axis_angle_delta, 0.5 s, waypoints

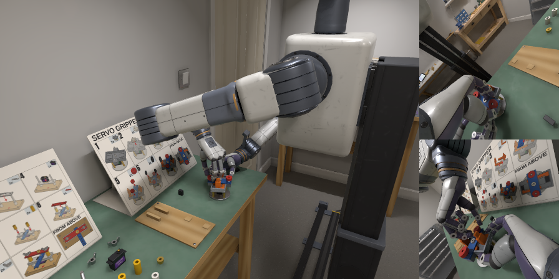R 367 -38 51, -36 90 -26, 93 37 -1, 47, tips 16 15 124, 24 77 125, 6 77 125, -10 43 56, -22 42 51. L 380 17 84, 0 0 -100, 95 -32 0, 26, tips 16 -26 125, 24 -68 126, 7 -67 125, -10 -41 58, -22 -41 52. Base. Camera -71 757 596, 48 -78 -39, -86 -52 -1

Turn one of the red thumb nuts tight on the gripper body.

right position: 0.0 0.0 0.0; rotation: 0.77 -0.61 0.21 0.1; gripper: 3.2; thumb: 0.1 1.3 -0.2; index: -0.1 -0.6 -0.1; middle: 0.0 -0.6 -0.1; ring: 0.0 -0.1 0.0; little: 0.0 0.0 0.0
left position: 0.1 0.0 0.2; rotation: -0.01 -0.01 1.00 26.5; gripper: 2.7; thumb: -0.1 0.0 0.0; index: 0.0 0.0 0.0; middle: 0.0 -0.1 0.0; ring: 0.0 0.0 0.5; little: 0.0 0.1 0.5
base: 0.0 0.0 0.0
